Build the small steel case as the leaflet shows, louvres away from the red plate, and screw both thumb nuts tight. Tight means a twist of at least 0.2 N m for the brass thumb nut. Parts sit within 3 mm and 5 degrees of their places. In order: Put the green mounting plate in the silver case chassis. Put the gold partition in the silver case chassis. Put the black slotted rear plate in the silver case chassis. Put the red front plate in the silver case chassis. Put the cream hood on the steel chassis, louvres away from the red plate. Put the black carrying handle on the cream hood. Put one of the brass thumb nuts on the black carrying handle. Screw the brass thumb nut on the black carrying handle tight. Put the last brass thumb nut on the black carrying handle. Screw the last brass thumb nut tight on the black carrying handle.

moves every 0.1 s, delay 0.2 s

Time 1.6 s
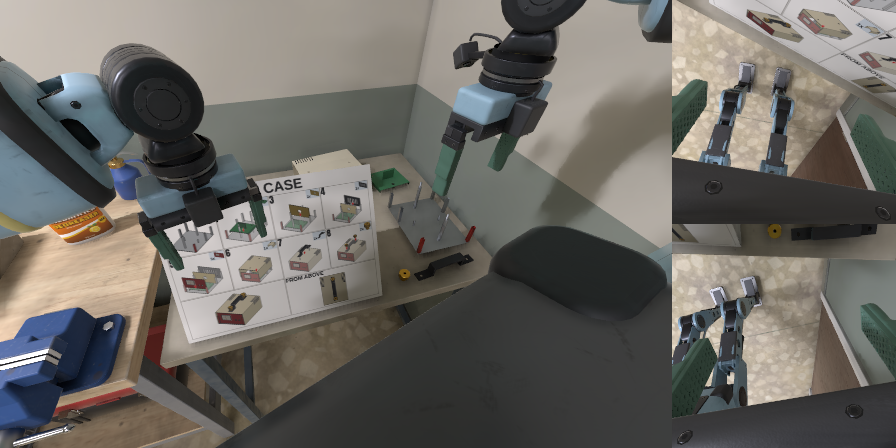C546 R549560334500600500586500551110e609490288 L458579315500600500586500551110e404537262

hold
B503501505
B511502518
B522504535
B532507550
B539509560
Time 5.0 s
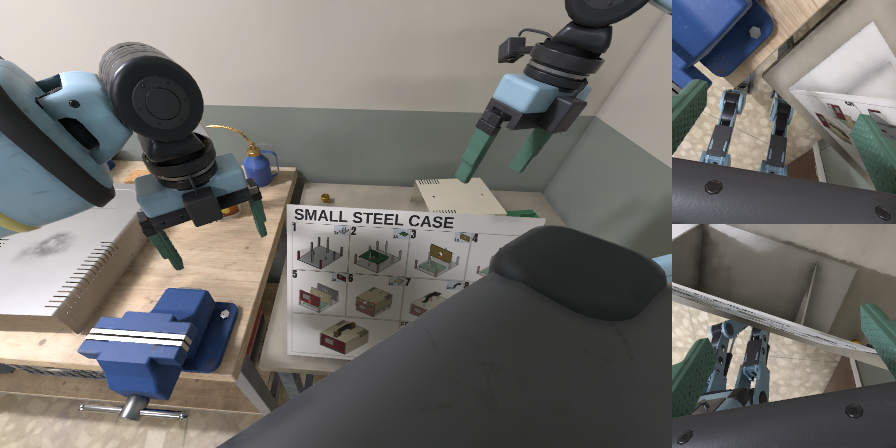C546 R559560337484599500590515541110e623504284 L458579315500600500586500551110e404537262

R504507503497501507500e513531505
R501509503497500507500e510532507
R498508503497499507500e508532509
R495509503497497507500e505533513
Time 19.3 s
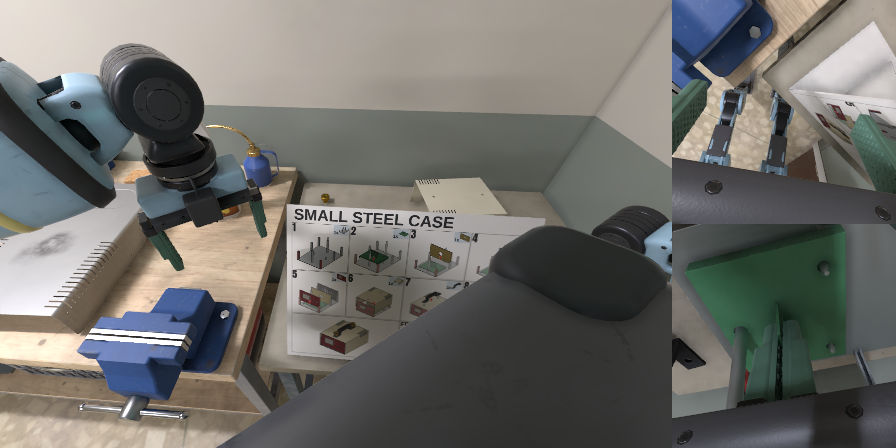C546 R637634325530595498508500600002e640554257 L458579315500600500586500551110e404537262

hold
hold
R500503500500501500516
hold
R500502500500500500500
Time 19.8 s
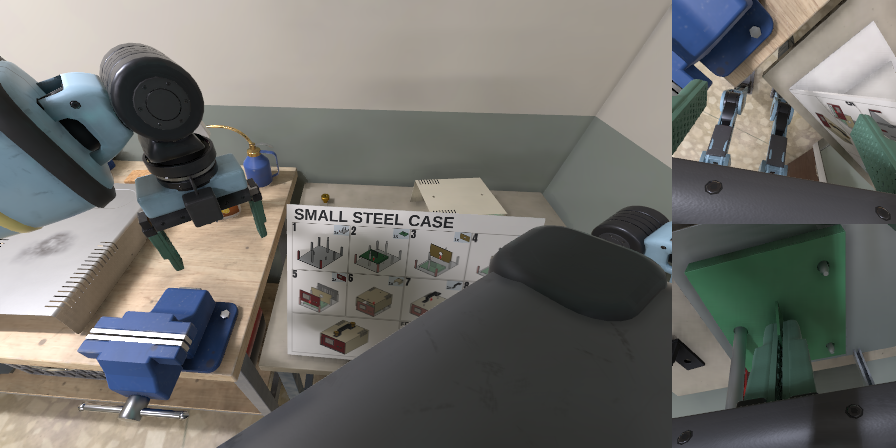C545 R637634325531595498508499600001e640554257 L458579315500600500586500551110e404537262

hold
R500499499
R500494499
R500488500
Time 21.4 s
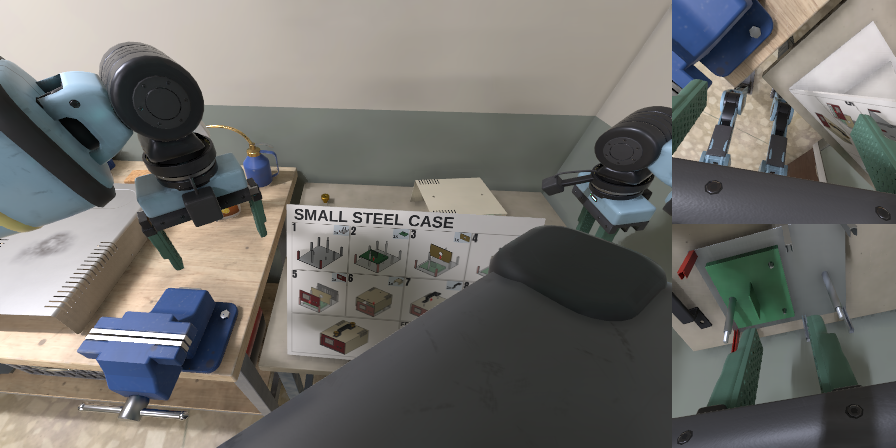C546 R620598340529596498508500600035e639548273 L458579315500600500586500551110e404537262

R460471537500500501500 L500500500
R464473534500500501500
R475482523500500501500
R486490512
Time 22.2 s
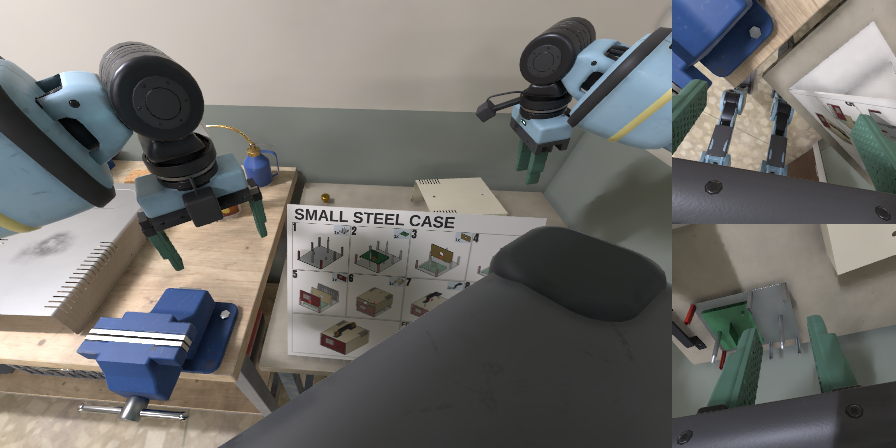C546 R594579364526596498509500600035e625545306 L458578315500600500586500551110e404537262

R492493508e494494508
R492495507500500500500e494495509
R491494508e494492508
R483493512500500501500e489487513
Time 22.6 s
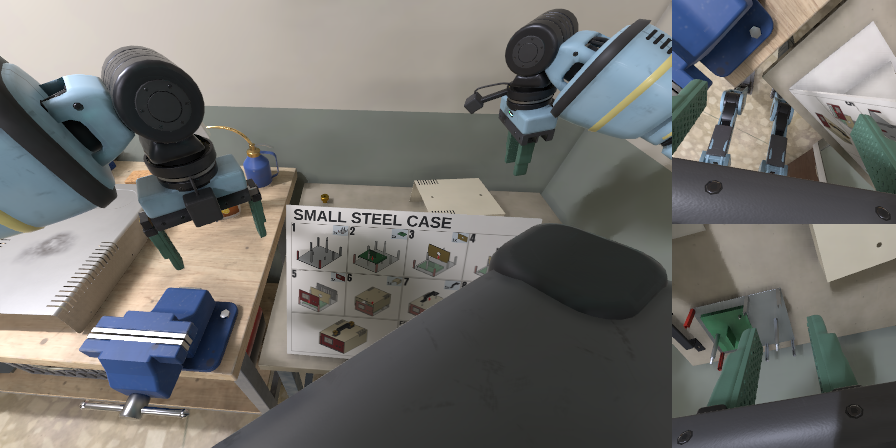C546 R590577368526596498508500600035e621545311 L458580316500600500586500551110e403538262

R469491517e479482521
R457499517500500501500e474484523
R450510511
R447519505501500501500
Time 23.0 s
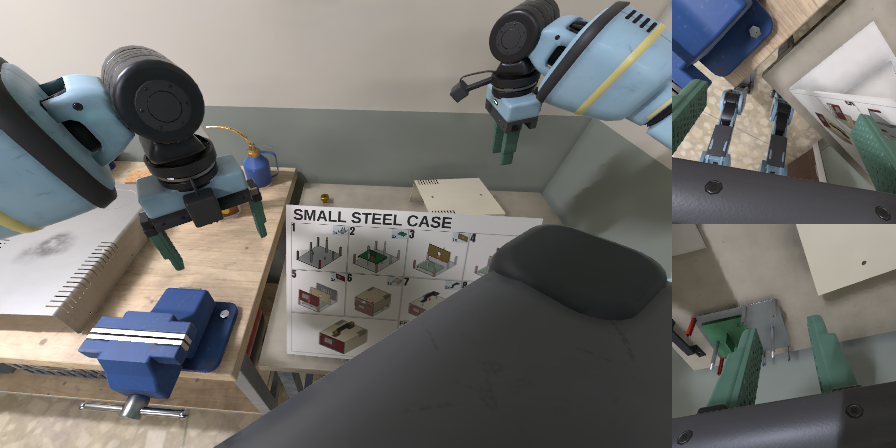C545 R582573373525597498508500600035e615538316 L458579315500600500586500551110e403538262

R445526501500499502500
R445527499500499502500
R447527499
R447527499500500502500e466500518
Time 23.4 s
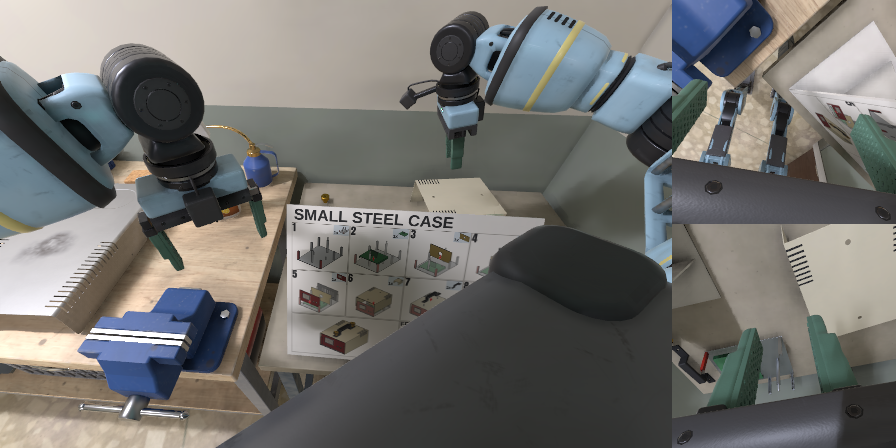C546 R559580376524597498508500600035e603535326 L458579315500600500586500551110e404537262

R445527499e462501517
R444528500501500502500e458505517
R443529500e455508515
R447528499500500502500e456510512
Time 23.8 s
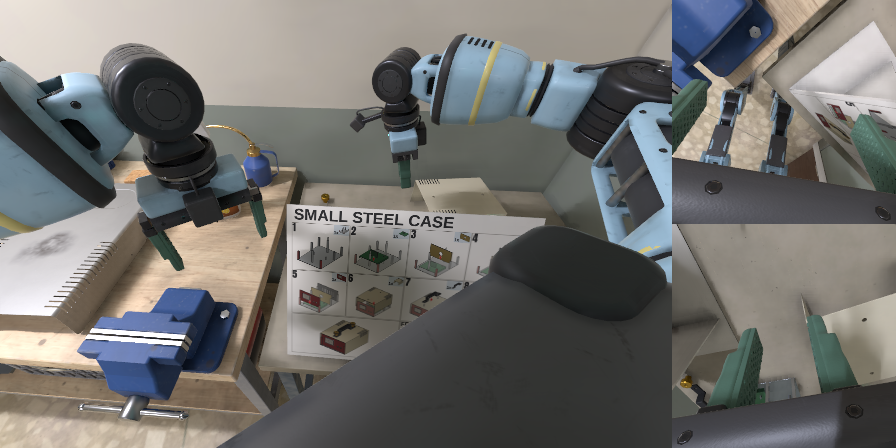C546 R535592376522597498508500600035e587536334 L458579315500600500586500551110e404537262

R454521500e462508508
R467516500
R478512499
R487505500
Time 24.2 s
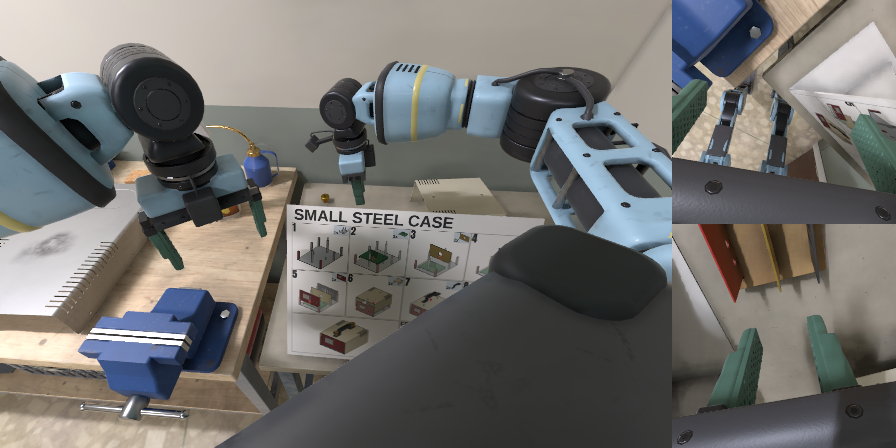C546 R512604376520598498508500600035e568539339 L458579315500600500586500551110e404537262

hold
hold
hold
R500501501
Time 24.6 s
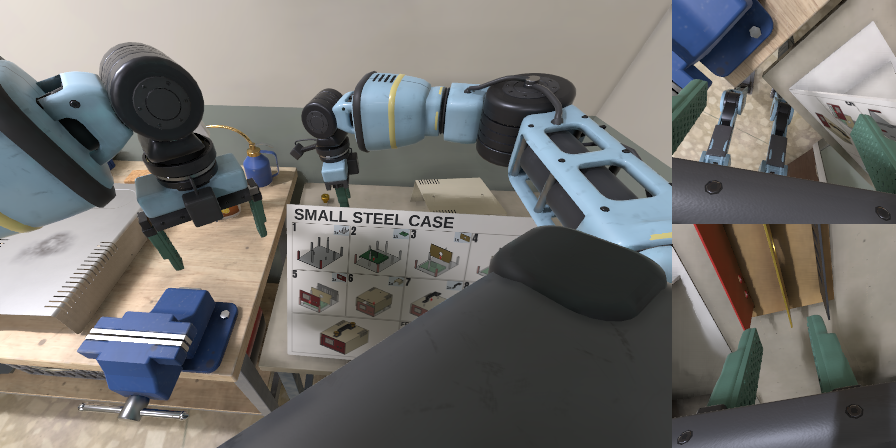C546 R506607375520598498508500600035e562541340 L458579315500600500586500551110e404537262

R500507500
R500516500
R499526500
R499533500500499501500
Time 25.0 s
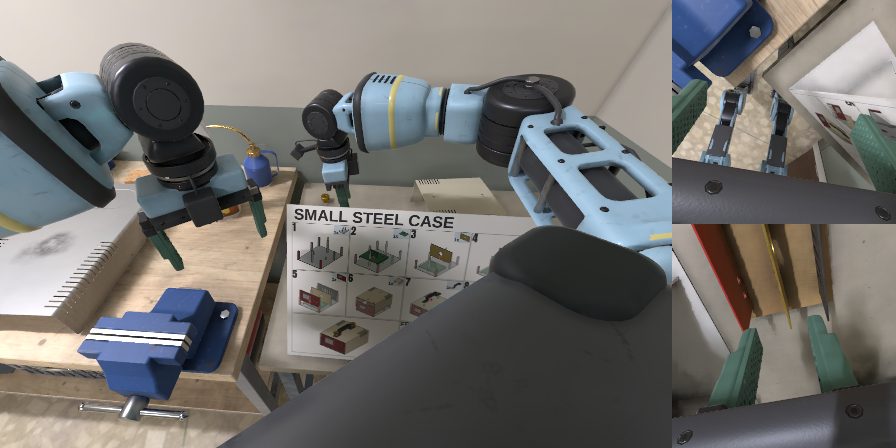C546 R506608375520598498508500600035e562542340 L458579315500600500586500551110e404537262

R500531500
R500524500
R500517500e495505500
R500512499
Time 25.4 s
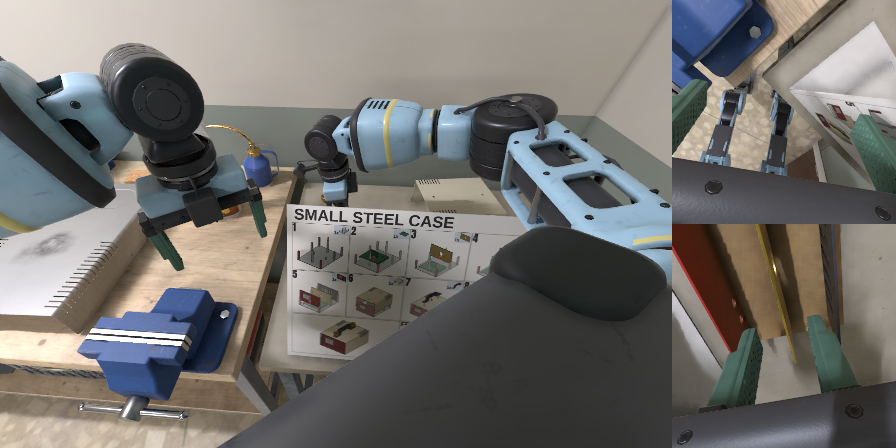C546 R506621375519598498507500600035e561548340 L458579315500600500586500551110e404537262

R500506500
R500503500
hold
R500499500500500500464
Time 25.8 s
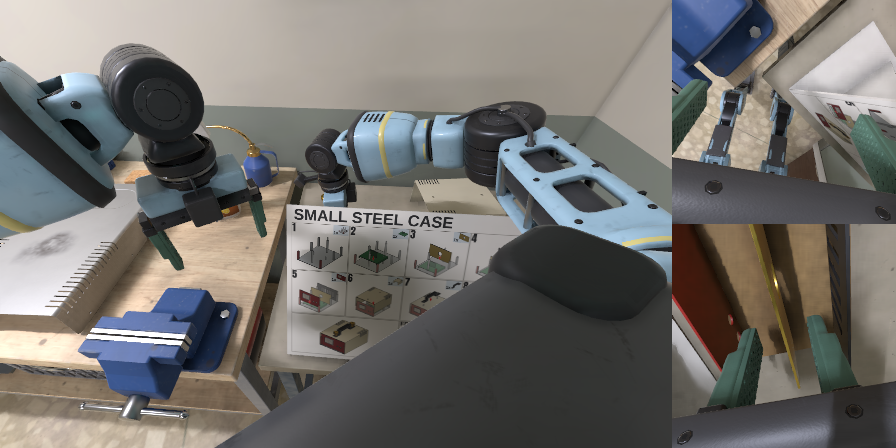C545 R506627375519598498507500600035e560550341 L458579315500600500586500551110e404537262

hold
hold
hold
hold
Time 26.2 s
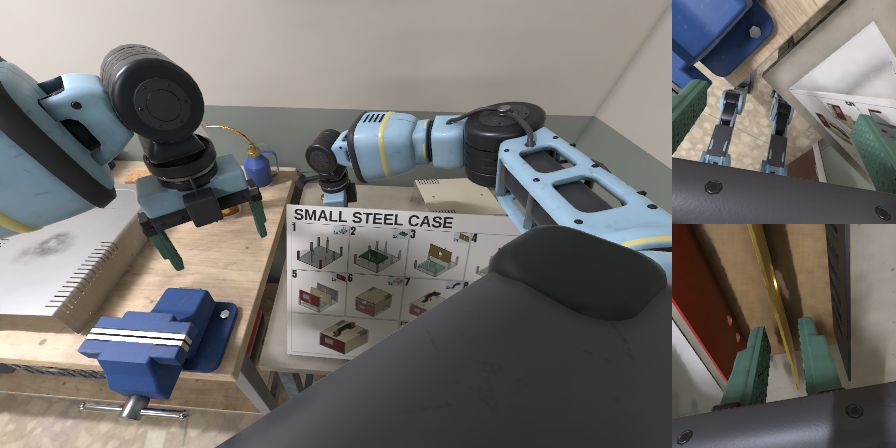C546 R506627375519598498507500600016e560550340 L458579315500600500586500551110e404537262

hold
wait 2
R500496500
R500490500
R499481500
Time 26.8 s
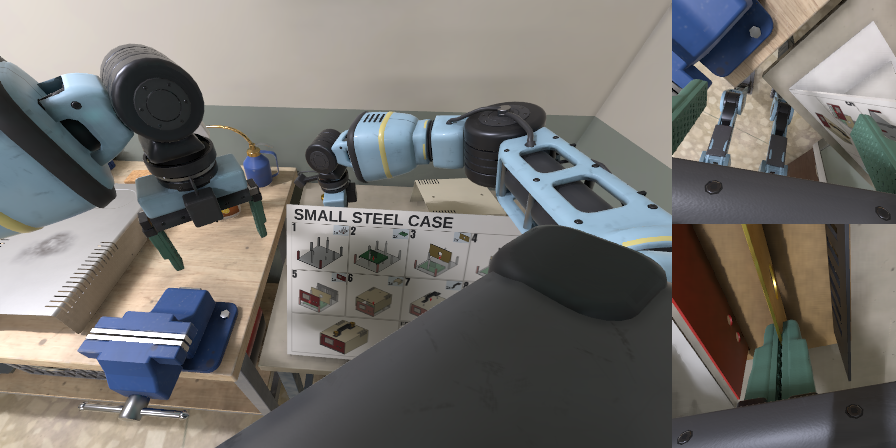C546 R506626375519598498507500600001e560550340 L458579315500600500586500551110e404537262

R501474500
R507470498
R515468496
R528469493
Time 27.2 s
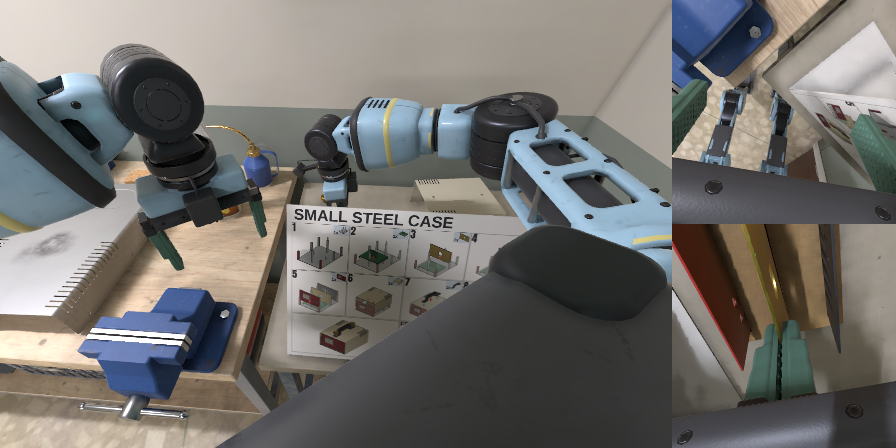C546 R506617375519598499507500600001e561547340 L458579315500600500586500551110e404537262

R541472490e543484492
R553473487e553486486
R560474485e559491480
R562479485e557496476
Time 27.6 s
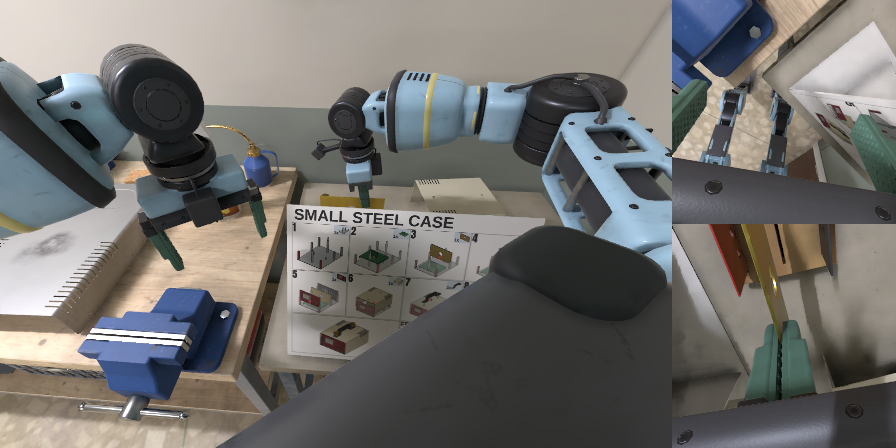C546 R520604372519598499507500600001e575540338 L458579315500600500586500551110e404537262

R561486485499501499500
R560490486
R560496485
R561499485
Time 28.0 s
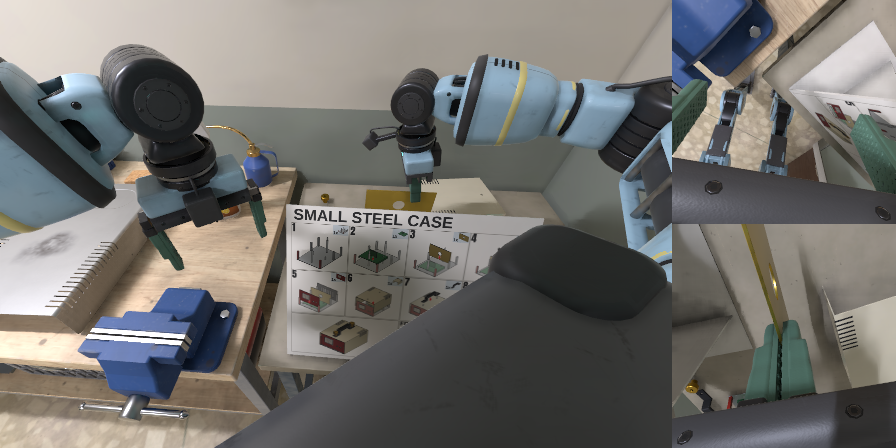C546 R547596365519598499508500600001e599539328 L458579315500600500586500551110e404538262

R562500484
R562500484
R562500485
R562499485
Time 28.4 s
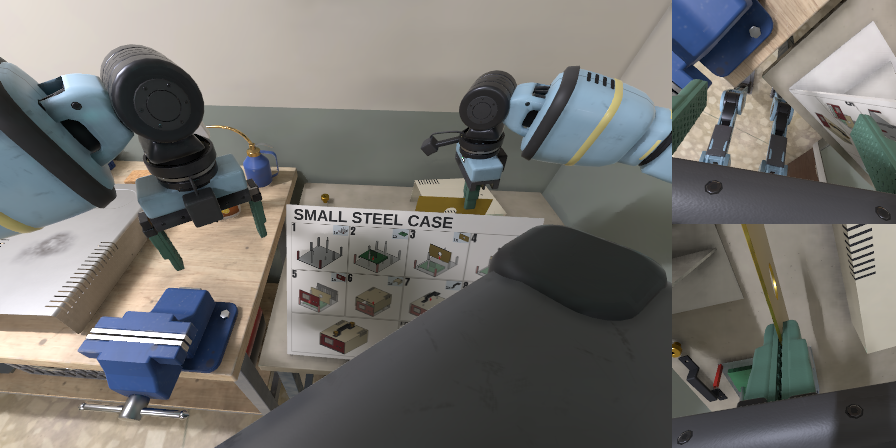C546 R570595359519598498508500600001e620545312 L458579315500600500586500551110e404538262

R562500485e524520456
R561500485e519518456
R561501484e515506459
R563500484e514490458
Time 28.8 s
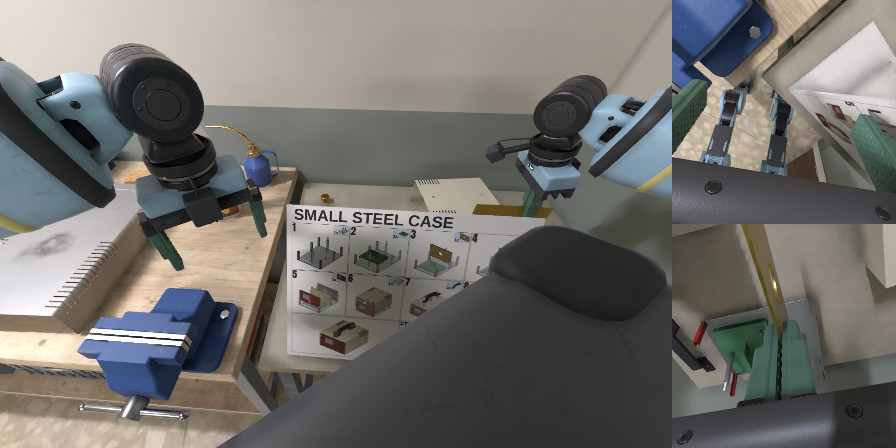C546 R601595351519598498508500600001e633552292 L458579315500600500586500551110e404537262

R565501484e511484460
R562500485e507486467
R555503487
R542511490
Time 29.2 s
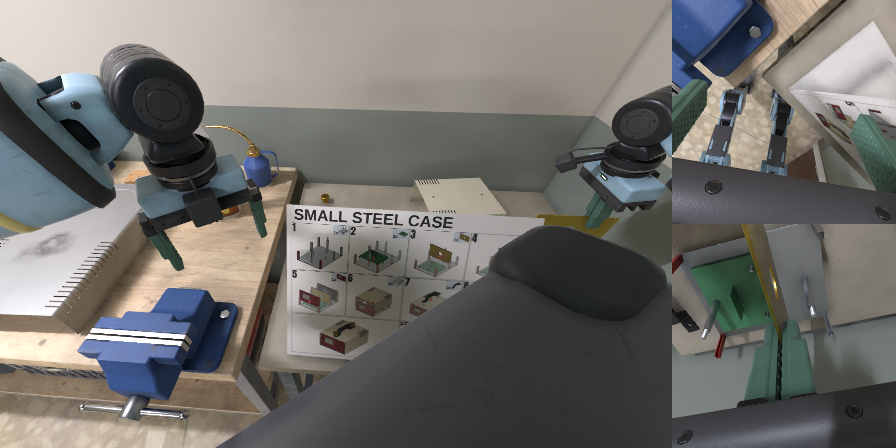C545 R626596345519598498508500600001e639550274 L458579315500600500586500551110e404537262

R529519493
R516525496
R506527499
R501521500e500505500
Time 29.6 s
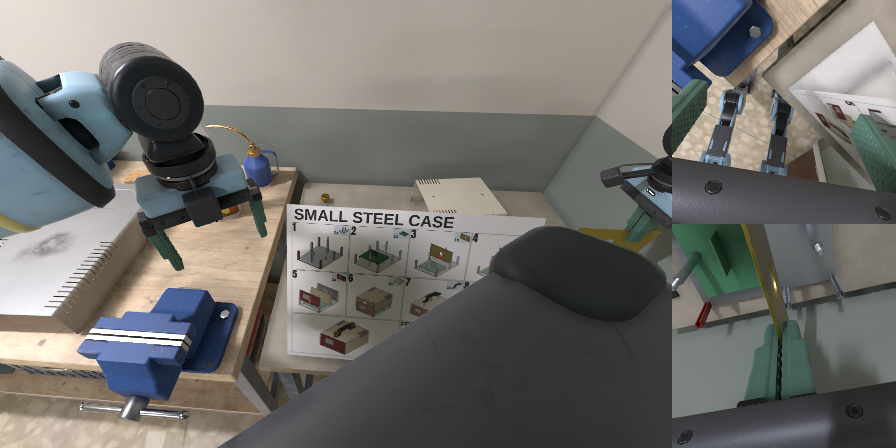C546 R646601340519598498508500600001e640548265 L458578315500600500586500551110e404537262

R499513500
R499506500
hold
hold
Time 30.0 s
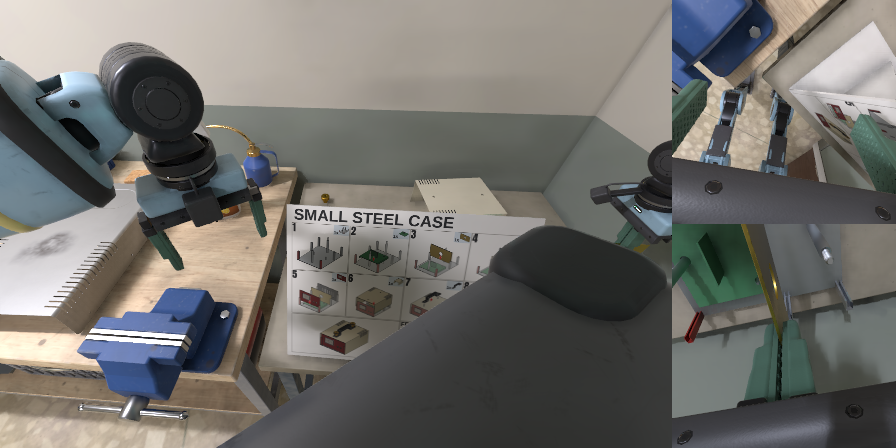C546 R647610340520598498508500600001e640550264 L458579315500600500586500551110e404537262

R499500500
R499502501500501500500
R499505501
R499508500
R500509500
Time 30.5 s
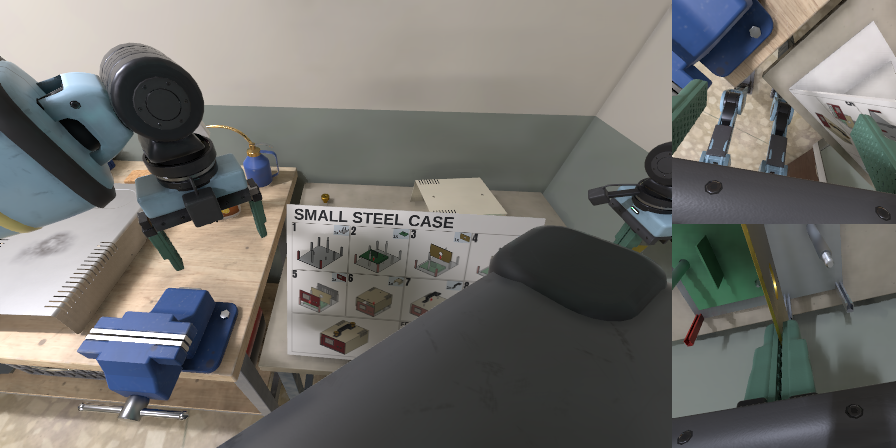C546 R646610340520598498509500600001e640550265 L458579315500600500586500551110e404537262

R500508500
R500506500
R500504500
hold
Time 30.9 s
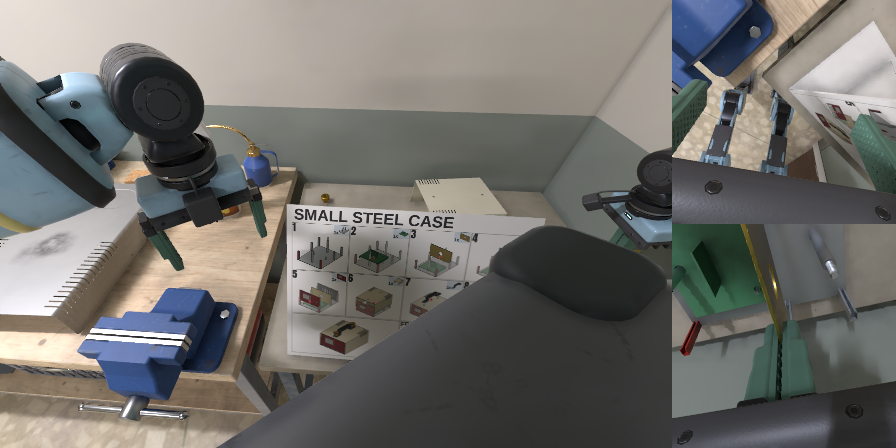C546 R646614340520598498509500600001e640550265 L458579315500600500586500551110e404537262

hold
hold
R500504500
R500509500
R500515500501500500500
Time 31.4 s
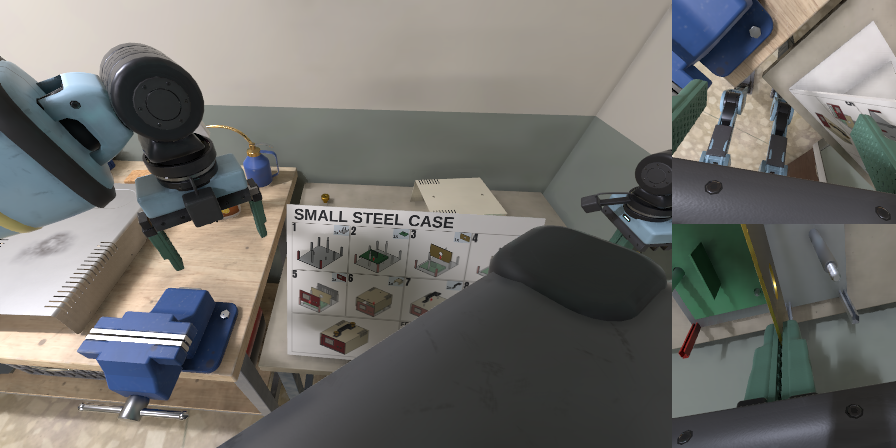C546 R646615340520598498509500600001e640550265 L458579315500600500586500551110e404537262

R500519500e500505501
R501518500e500505502
R500514501e499503504
R500510500
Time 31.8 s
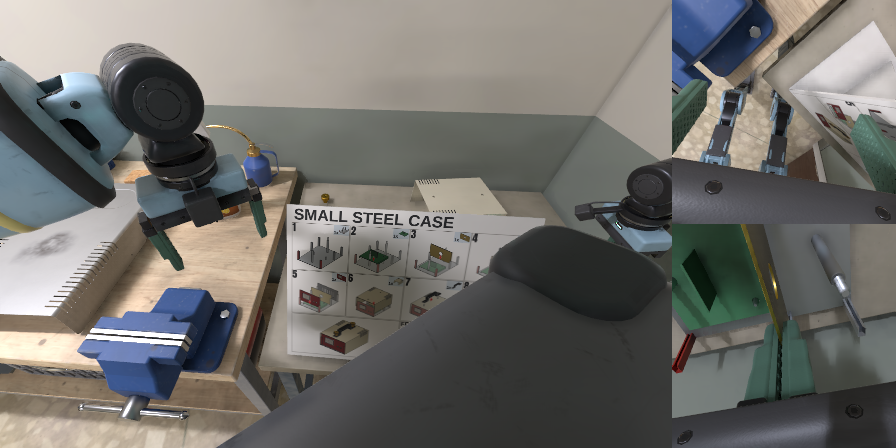C546 R646621340520598499509500600001e640551266 L458579315500600500586500551110e404537262

R500506500
R500502500
hold
hold
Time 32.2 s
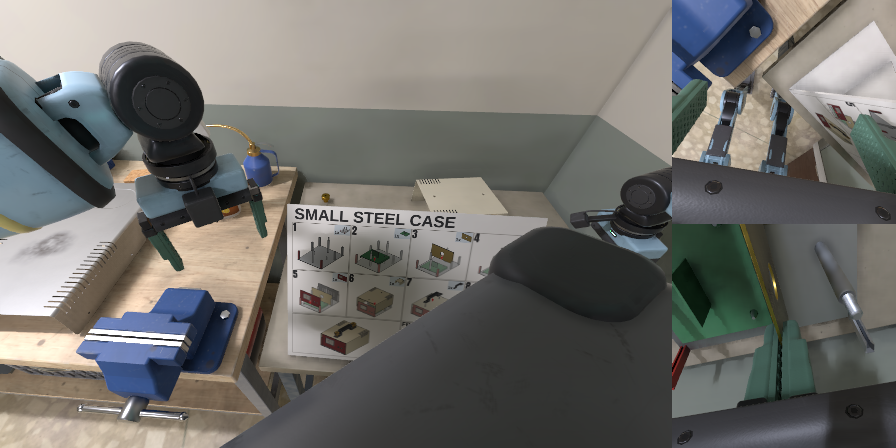C546 R647625340520598499509499600001e640551266 L459578315500600500586500551110e404537262

hold
R500502500500500501516
hold
R500502500
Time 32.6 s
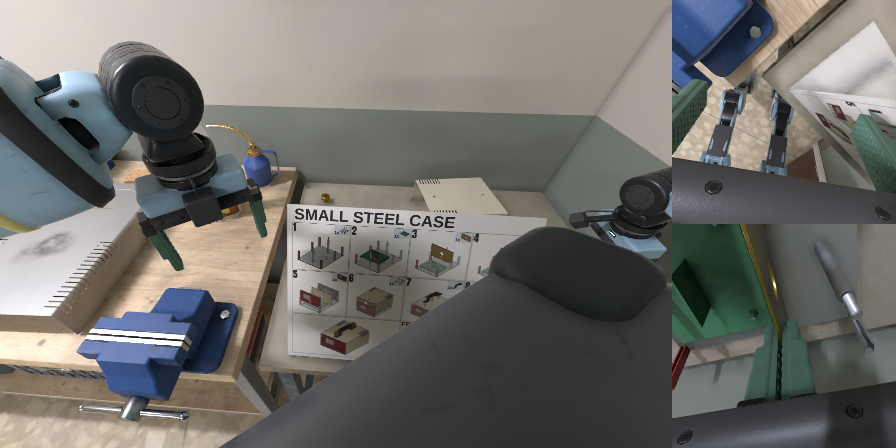C545 R647625340520598499509499600001e640551267 L459578315500600500586500551110e404537262

hold
R500499500
R500494500
R500488500
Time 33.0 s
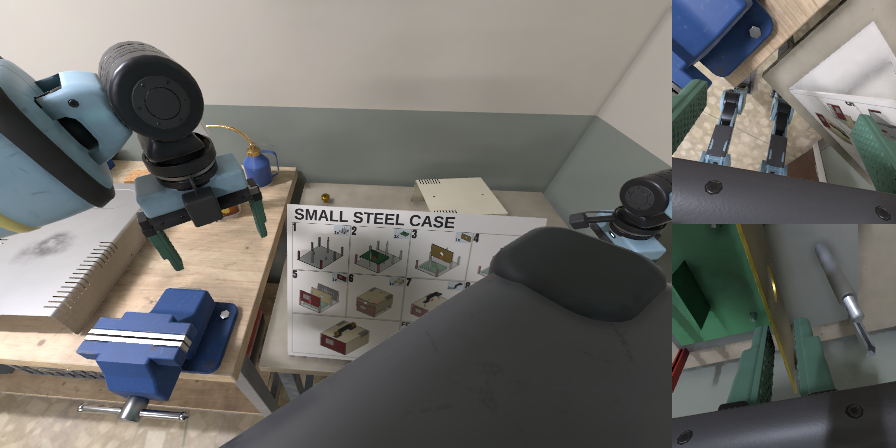C546 R646626340519598499509499600017e640552266 L459578315500600500586500551110e404537262

R500479500
R500473500
R500476500e501499497
R500484500e501501497
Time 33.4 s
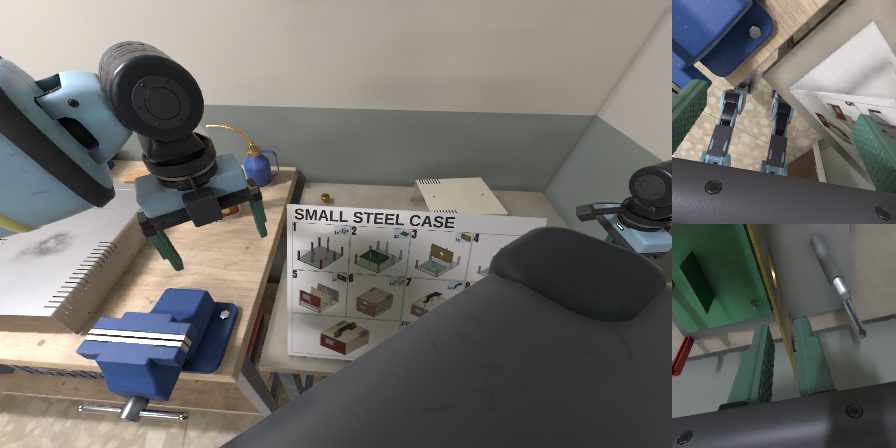C546 R646619340519598499509499600017e640550265 L459578315500600500586500551110e404537262

R500492500
hold
hold
hold
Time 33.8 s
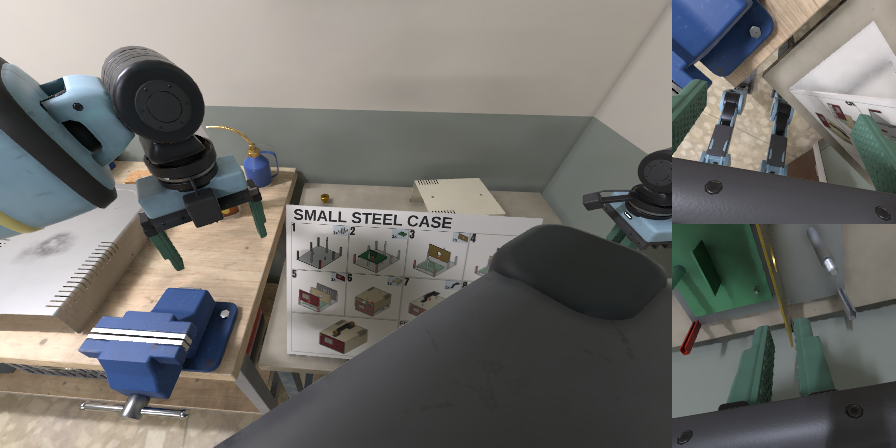C545 R646614341519598499509499600017e640551265 L458579315500600500586500551110e403538262

hold
Re499507501
Re499515499
Re499517498
R501499501e498518500
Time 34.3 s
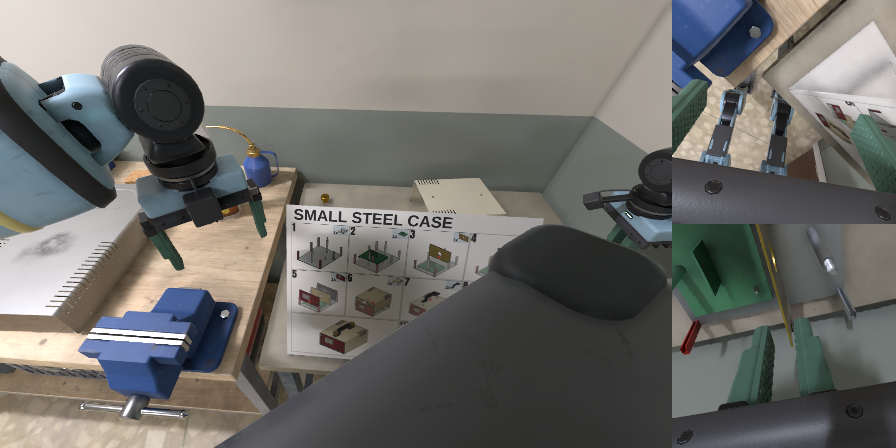C545 R646613341519598499509500600017e640552265 L458579315500600500586500551110e404537262

R501500500e497519502
Re498515500
hold
R500501500500500499500
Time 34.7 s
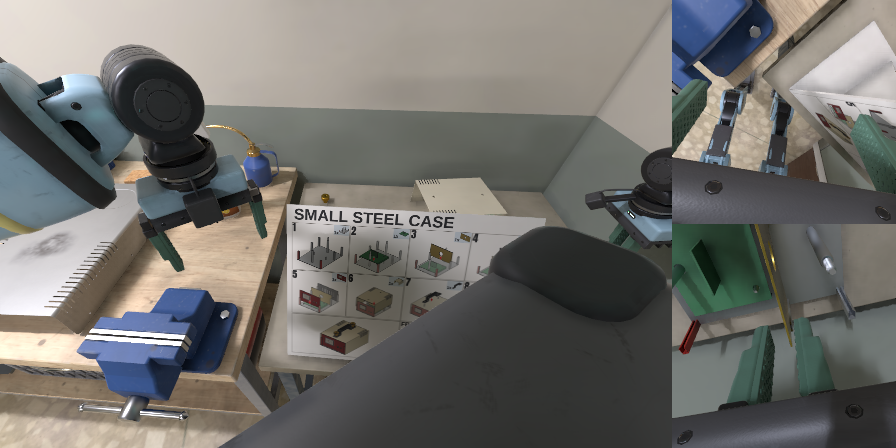C546 R647613340519598499509500600017e639559264 L459579315500600500586500551110e404538262

hold
hold
R500499500
R500499499500500500519
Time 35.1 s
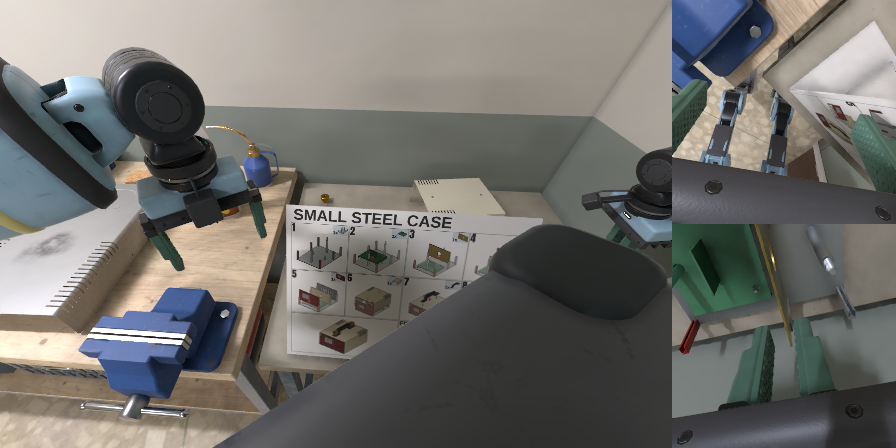C546 R646614341520598499508500600017e639562265 L458579315500600500586500551110e404538262

R500494500500503501500
R500487500501507501500e499503502
R497477501503513501500e499502503
R493466502504520502500e501491504
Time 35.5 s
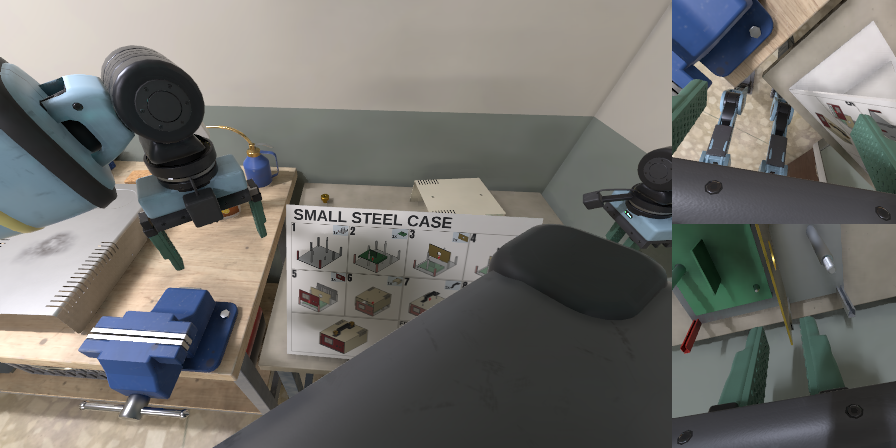C546 R646613341519598499510499599032e639561265 L458579315500600500586500551110e404538262

R483465505504524503500e502480508
R472473508504527503500e502474511
R458484512504529503500e500474516
R446492517505531504500e498482521
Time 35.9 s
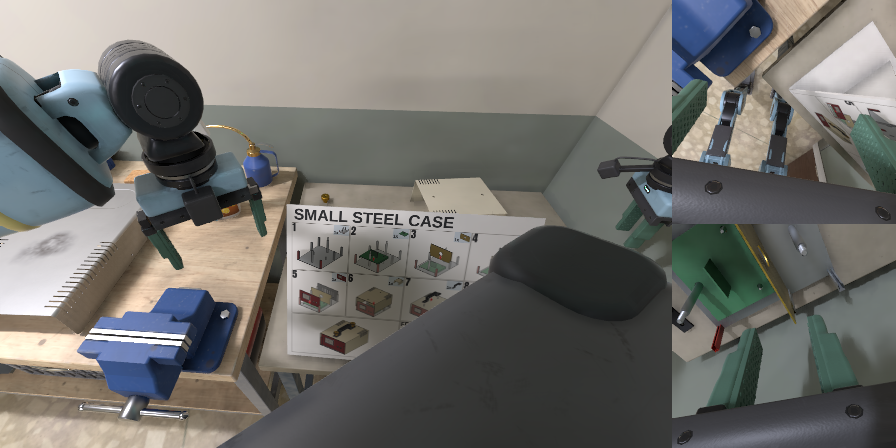C545 R643599342516599499537495593036e639557266 L458578315500600500586500551110e404537262

R440500518504532504500e495494528
R438500519503532505500e492498534
R438500519503532505500e490498535
R437500519503533504500
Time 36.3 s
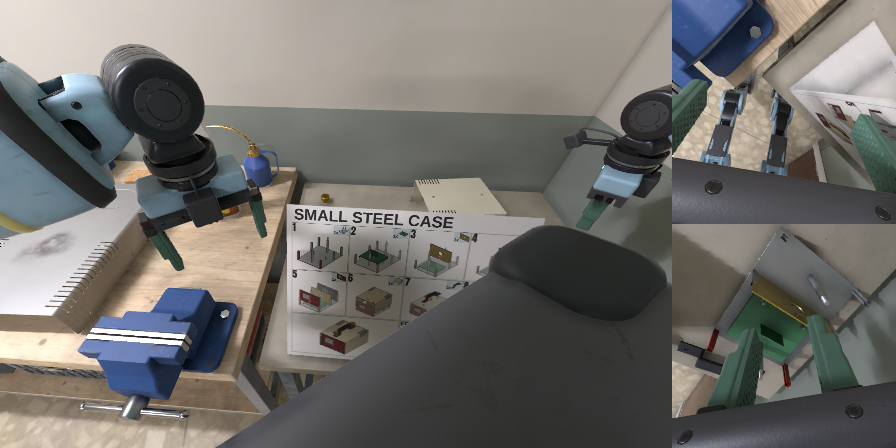C546 R621595348511599500575492566036e638550276 L458579315500600500586500551110e404537262

R437500518502533504500
R438500518502532504500
R440501518501531505500
R442500518500530505500
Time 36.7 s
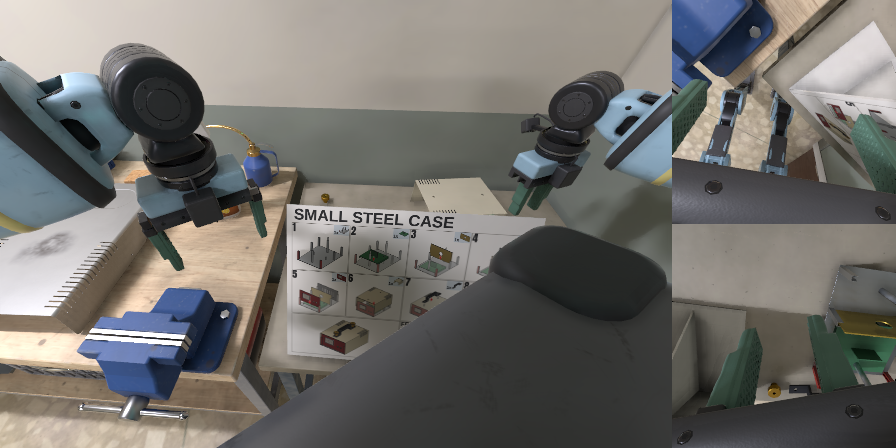C546 R593595356505600500597496523036e633548292 L458579315500600500586500551110e404537262

R442500518500531504500
R440500518500532504500
R438500519500532504500e466493536
R437500519499532504500
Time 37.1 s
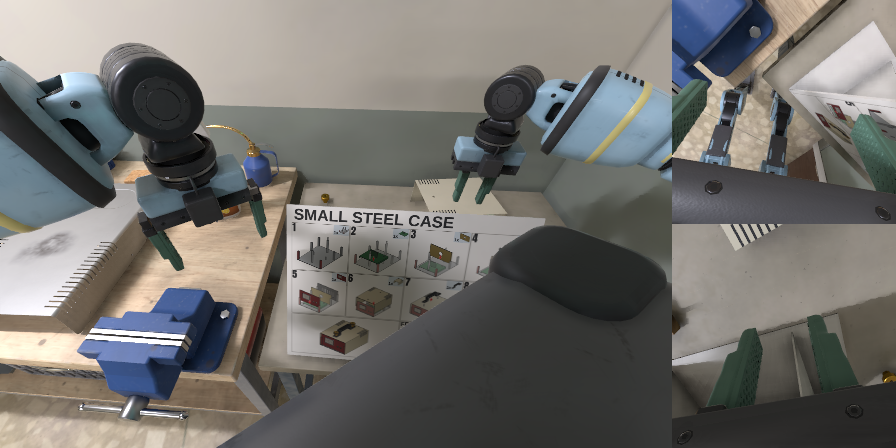C546 R567595364499600500597501477036e621546310 L458579315500600500586500551110e404537262

R437500519499532505500
R438504518498532505500
R439508519498532505500
R440512519497532505500
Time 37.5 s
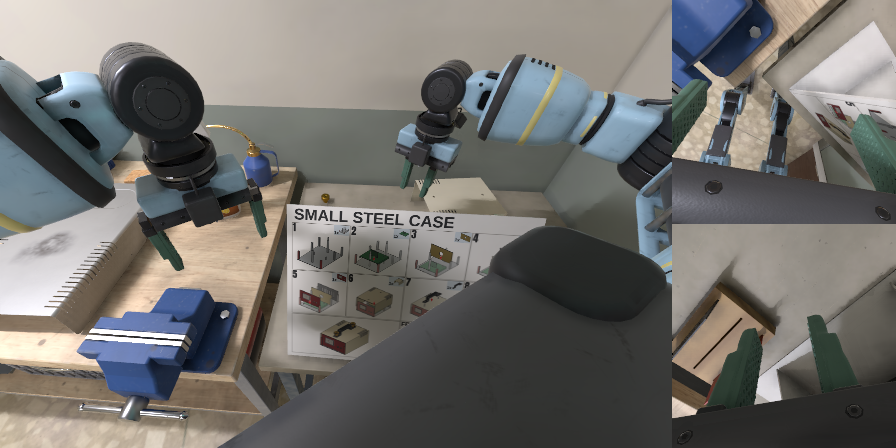C546 R540595372492600500575506434036e605544325 L458578315500600500586500551110e404537262

R442516518497531504500
R445517517497530504500e453505515
R449516516497528504500e454505511
R453515515497526504500e456507508
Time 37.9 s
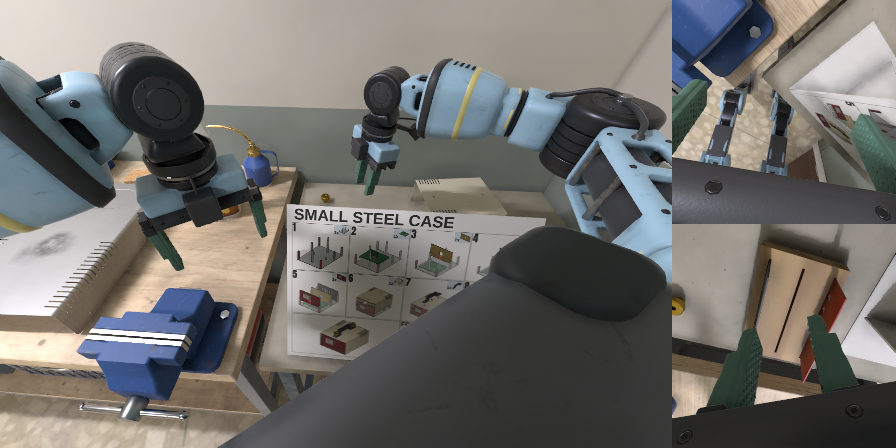C546 R513600380487599500536505407036e583545336 L458578315500600500586500551110e404537262

R463513511497520503500e465507505
R476509508498513502500
R489504505500507502500
hold
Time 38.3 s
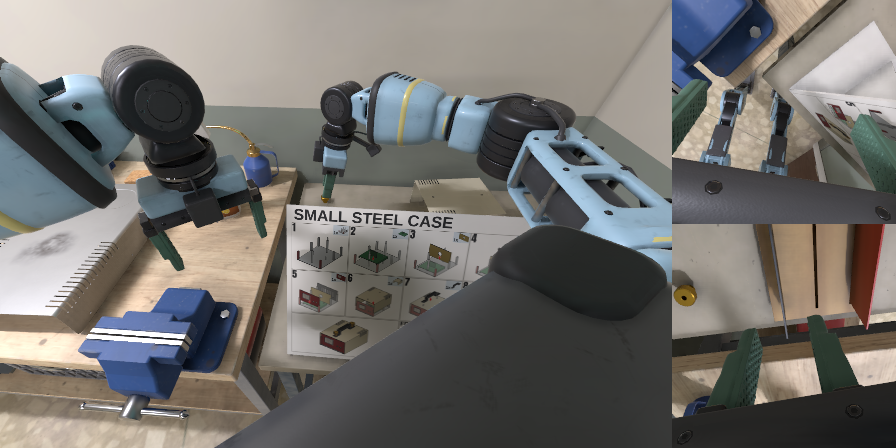C546 R493606387482598500499500400036e564548340 L458579315500600500586500551110e404538262

hold
R500500500
hold
R500505500
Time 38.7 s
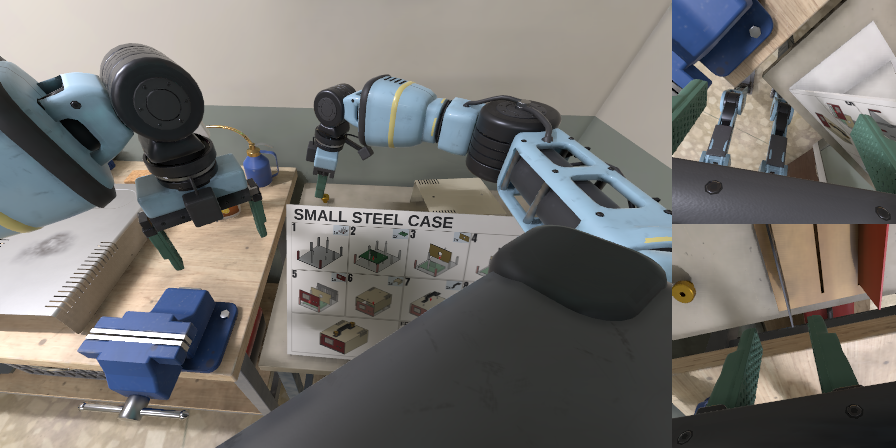C546 R490607388480598501493500400036e561549340 L458579315500600500586500551110e404537262

R501513500
R501523500
R501530499
R501531500
